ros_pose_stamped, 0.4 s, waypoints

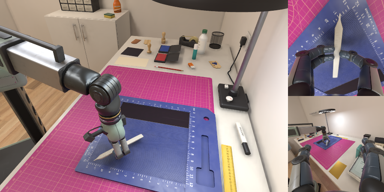R 676 -100 337, 4 100 -7, 100 -5 -7, 126, tips 0 -75 146, 12 74 147, -12 74 147. L 520 498 33, 1 1 -100, -100 -5 -1, 10, tips 0 16 130, 12 -11 131, -12 -11 131. Camera 865 404 533, -68 39 -62, 50 86 -1
right_pose: {position: {x: 0.6756, y: -0.0997, z: 0.3373}, orientation: {x: -0.546, y: -0.487, z: -0.475, w: 0.489}}
right_gripper: {position: 0.1261}
right_thumb: {thumb_x: 0.0000, thumb_y: -0.0749, thumb_z: 0.1456}
right_index: {index_x: 0.0115, index_y: 0.0736, index_z: 0.1467}
right_middle: {middle_x: -0.0115, middle_y: 0.0736, middle_z: 0.1467}
left_pose: {position: {x: 0.5199, y: 0.4977, z: 0.0329}, orientation: {x: -0.725, y: 0.688, z: -0.001, w: 0.005}}
left_gripper: {position: 0.0096}
left_thumb: {thumb_x: 0.0000, thumb_y: 0.0160, thumb_z: 0.1303}
left_index: {index_x: 0.0115, index_y: -0.0107, index_z: 0.1308}
left_middle: {middle_x: -0.0115, middle_y: -0.0108, middle_z: 0.1309}

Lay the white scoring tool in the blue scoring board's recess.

right_pose: {position: {x: 0.6755, y: -0.0996, z: 0.3373}, orientation: {x: -0.546, y: -0.487, z: -0.475, w: 0.489}}
left_pose: {position: {x: 0.5872, y: 0.5955, z: 0.0509}, orientation: {x: -0.833, y: 0.535, z: -0.062, w: 0.127}}
left_gripper: {position: 0.0000}
left_thumb: {thumb_x: 0.0000, thumb_y: 0.0090, thumb_z: 0.1265}
left_index: {index_x: 0.0115, index_y: -0.0049, index_z: 0.1279}
left_middle: {middle_x: -0.0115, middle_y: -0.0050, middle_z: 0.1279}
